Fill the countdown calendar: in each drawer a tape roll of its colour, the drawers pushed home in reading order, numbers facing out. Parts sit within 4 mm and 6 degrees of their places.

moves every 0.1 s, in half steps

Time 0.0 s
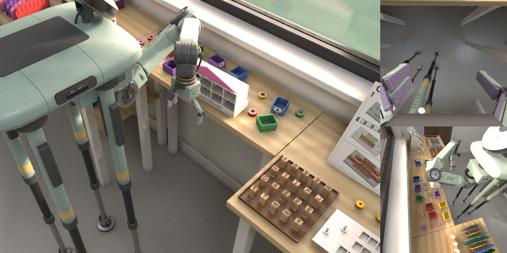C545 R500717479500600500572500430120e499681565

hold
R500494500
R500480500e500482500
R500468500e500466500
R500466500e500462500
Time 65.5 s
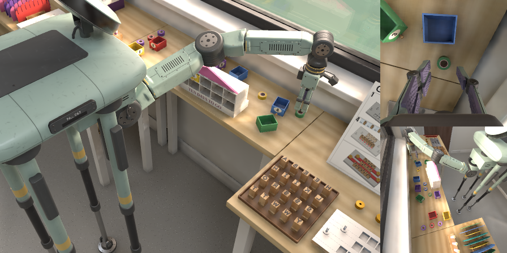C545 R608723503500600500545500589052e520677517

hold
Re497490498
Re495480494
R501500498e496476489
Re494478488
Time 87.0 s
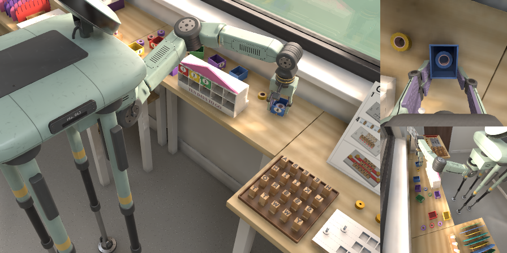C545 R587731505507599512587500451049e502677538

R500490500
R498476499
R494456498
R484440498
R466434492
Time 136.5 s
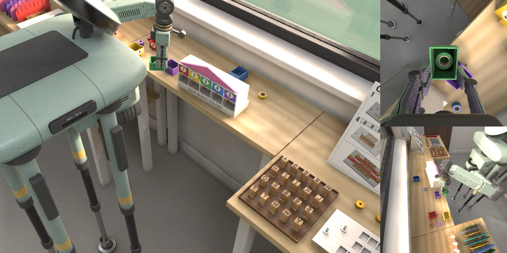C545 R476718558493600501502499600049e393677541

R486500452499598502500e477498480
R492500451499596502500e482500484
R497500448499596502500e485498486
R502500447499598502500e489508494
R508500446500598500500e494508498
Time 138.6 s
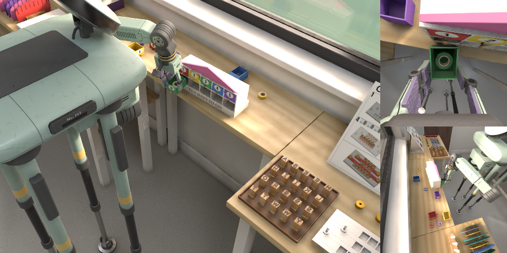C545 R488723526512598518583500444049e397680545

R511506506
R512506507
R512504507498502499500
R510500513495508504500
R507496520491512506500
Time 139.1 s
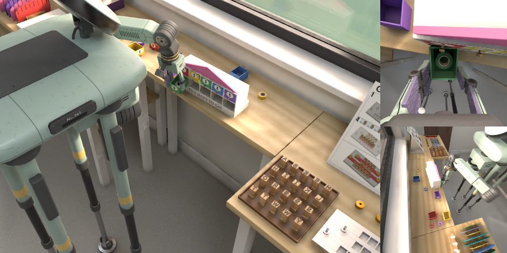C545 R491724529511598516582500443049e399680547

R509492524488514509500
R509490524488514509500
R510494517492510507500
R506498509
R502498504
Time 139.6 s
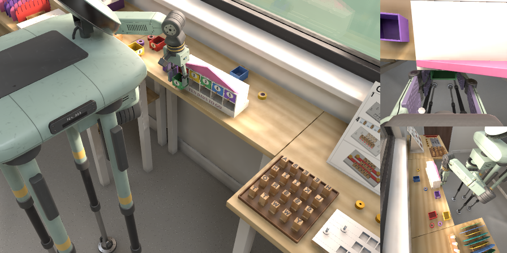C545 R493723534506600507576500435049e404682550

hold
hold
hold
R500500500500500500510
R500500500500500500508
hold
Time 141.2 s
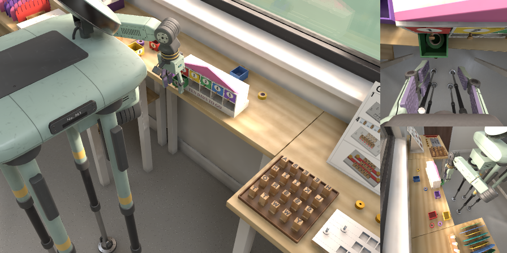C545 R490722523507599509575501434057e401680548

R530500520
R528500529
R526500532
R522500527
R516500519501500498500
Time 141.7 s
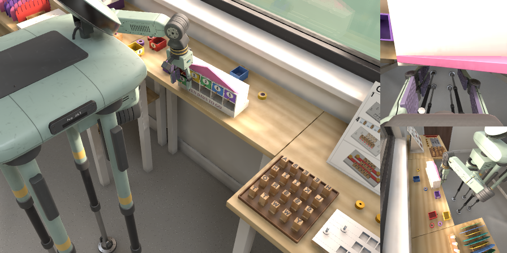C545 R497722530507599509575500434057e407679551

R510500510
hold
hold
hold
R489500494500498500500
R477500490500492500500
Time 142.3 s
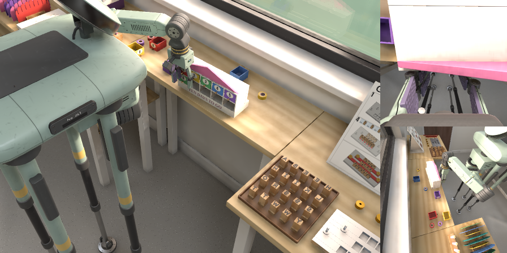C545 R497722531508599509575500434057e407679551

R458500499500476500500
R438500516497458500495e434498458
R424500545496436502500e418496443
R420500573496418502500e422494437
R424502591496406502500e436488439
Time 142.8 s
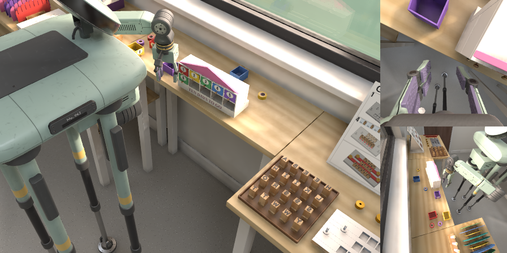C545 R480722539503600509597500477052e390679539

R429502604496400502500e455478446
R439500612496400499500
R445500616497398500500
R451500618498398499500
R457500620500400497500
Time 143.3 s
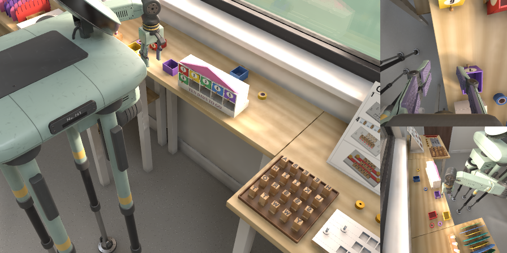C545 R463723569496600503574500567052e384673530

R460500623500400497500e521508528
R464502625500398497500e527516538
R464504621501400498500
R463500620501402498500
R465500606502412497500
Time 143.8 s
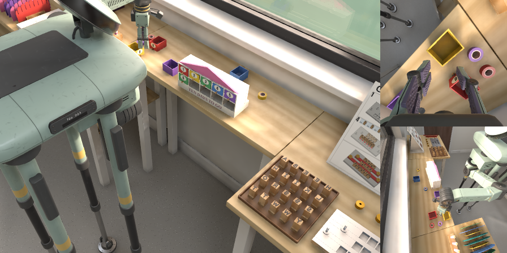C545 R452723602498600498488501599052e392674538

R466502595504422498500
R476500565506444499500
R487498540504466501500
R496500519503486500500
hold
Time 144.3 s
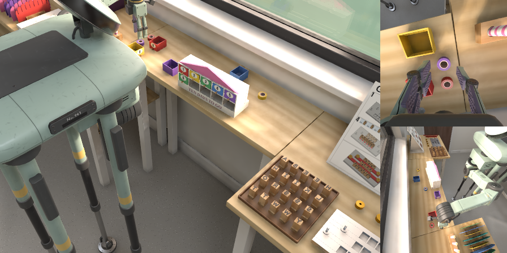C545 R446723618500600500445501584052e397674543

R502500501
hold
hold
hold
R502510501500500500494
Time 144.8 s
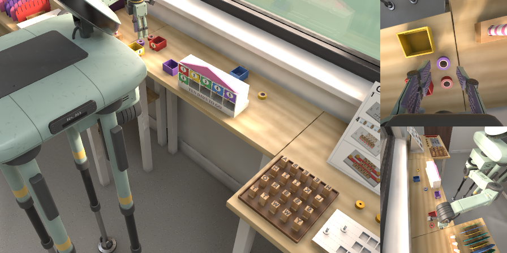C545 R446723618500600500445500584052e397674543

R503522500
R501536498
R500542500
R500532500
R500518500500500500486
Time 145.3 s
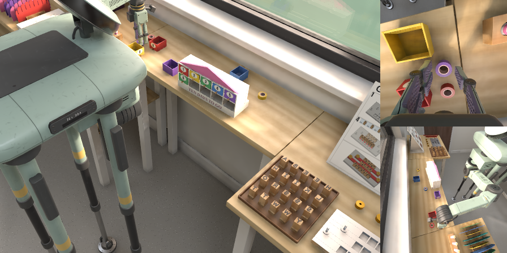C545 R447732618500600500445500584045e396678544

R500508500
hold
hold
R500498500
R500488500
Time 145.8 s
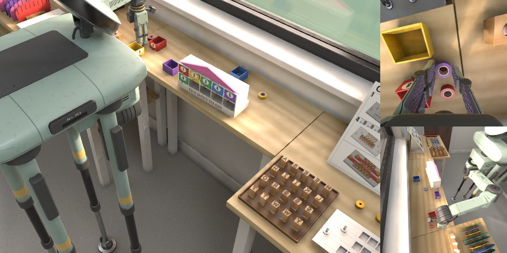C545 R447732618500600500445500584034e395678544

R501474498500498500500
R508460489500488500500
R518452476500476500500
R534460455499456502500e498476486
R550472437499436502500e491492488
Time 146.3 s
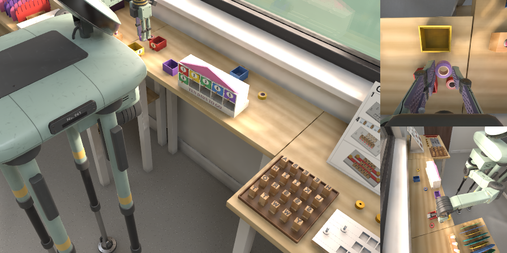C545 R451723612500600500430500572034e396673541

R559484424500422500500e486506492
R562494417498414499500e488506493
R562500417498412499500e495500496
R565502416498414499500e500504503
R566502415498412499500e506498505
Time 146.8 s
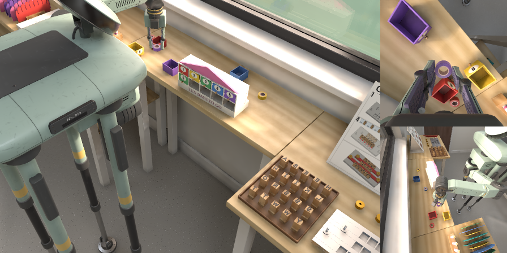C545 R470721588500600501400500492034e394673540

R565500416498412499500e513500510
R562500421498418499500e517492508
R557502428498426499500e520496513
R541500446498444499500e518502513
R525500466497464500500e510498507
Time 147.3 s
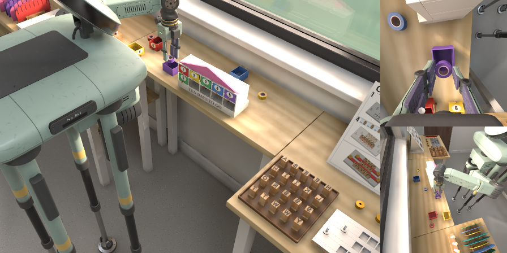C545 R484721569500600501426500433034e398672542

R513500482497480500500
hold
hold
hold
R499504502
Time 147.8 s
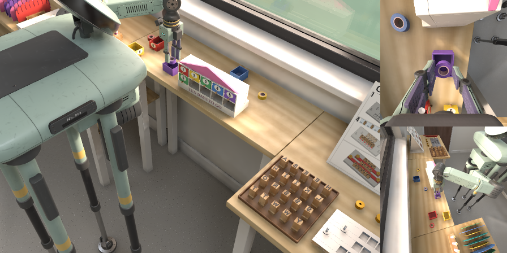C545 R485721568499600500430500429034e399671542

R499510502500502497500
R500516500
R500520500
R500520500
R500514500
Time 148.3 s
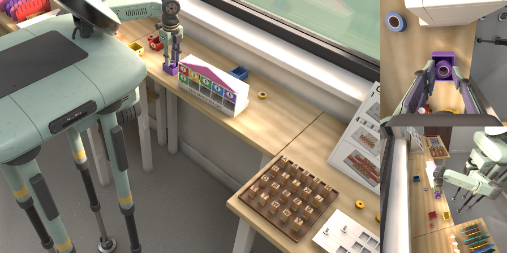C545 R485725568501600500429500429034e398673543

hold
R500502500502500501524
hold
hold
hold
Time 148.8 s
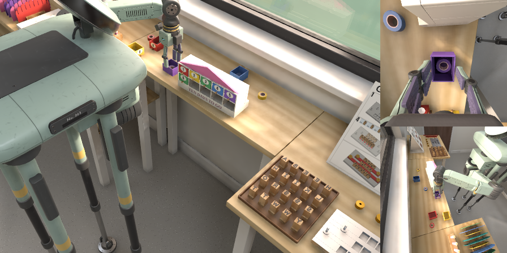C545 R485726568500600500429500429053e398673543

hold
hold
R499500502498500499504
R495500506
R490504510497500498500
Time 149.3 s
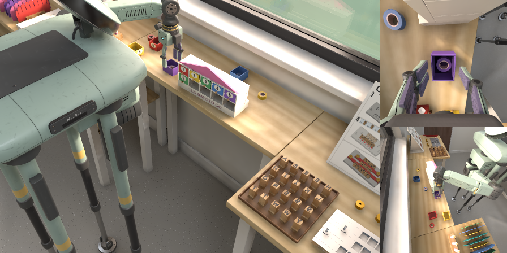C545 R484726569501600499429500429062e398674543

R488512513495500496500
R486520515495500496500
R490522513498500496500
R495516506500500497500
R499508502
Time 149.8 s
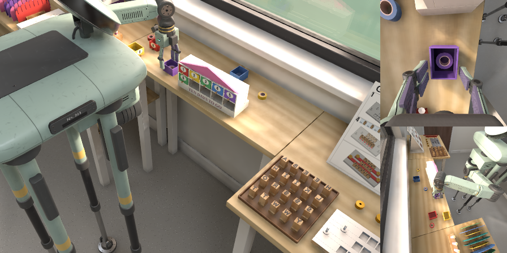C545 R481730572504600497429500429062e395678543

hold
hold
R501500498500500500483
hold
hold
hold
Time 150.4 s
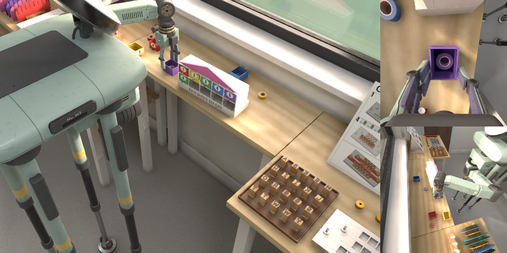C545 R482731572504600497429500429053e395678543

hold
hold
R500500500500500500495
hold
hold
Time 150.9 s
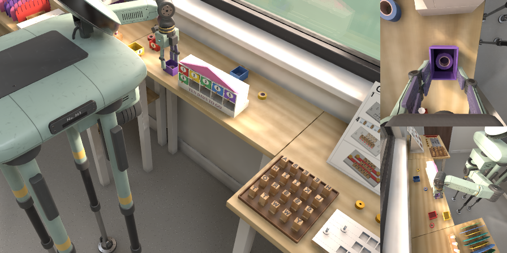C545 R482731572504600497429500429049e395678543

hold
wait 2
R500488500
R498474499500502500500
R496460495500510500500
R493452490499520502500
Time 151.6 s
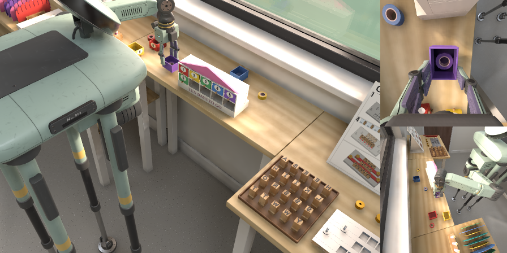C545 R481724571504600496426500433049e395676542

R488456479499540502500
R482468467500562500500
R478484456498582499500e485534504
R479496452497592500500e484524498
R483500450499598502500e488508493
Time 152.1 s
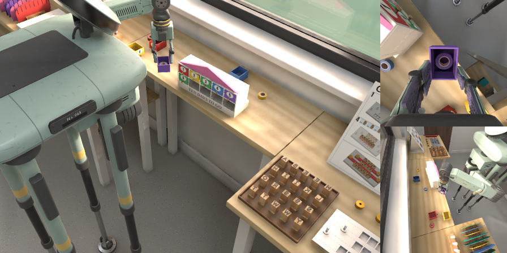C545 R476718560500600495400500497049e392679541

R484500451499598502500e488492486
R487502450497600500500e490492487
R490502453497598500500e493492490
R495500454499596502500e496488492
R498500453499598502500e500496500
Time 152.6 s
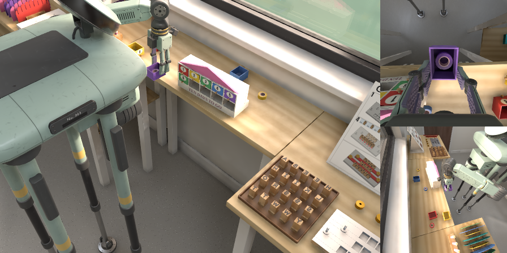C545 R473718546494600497439499580049e389677538

R502500454497598500500e503498502
R507502458497596500500e507502508
R510500457500598500500e509494504
R512500457500600500500e516500512
R517500458499600502500e518494513
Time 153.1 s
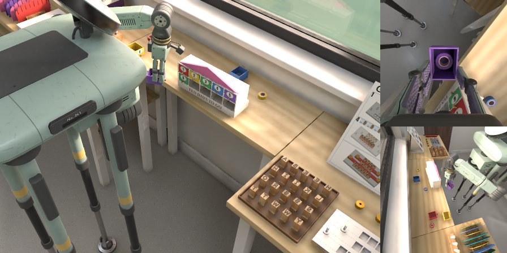C545 R475718536493600502519499598049e391677540

R518502459499600502500e524504521
R523502460500598500500e524498518
R527502460500598500500e531506526
R530504460500598500500e540504527
R534506461500598500500e543506530
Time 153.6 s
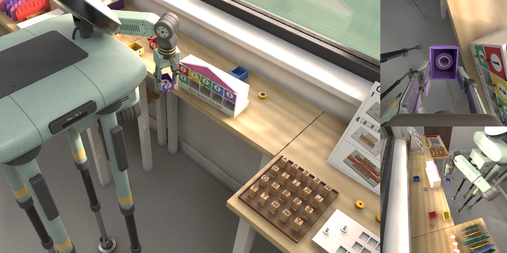C545 R483719523497600508594500534049e400677546

R536508462500598500500e549512534
R540510463500598500500e550506530
R543510470503590500500e553508530
R543510480507578498500e556520532
R538508493509556494500
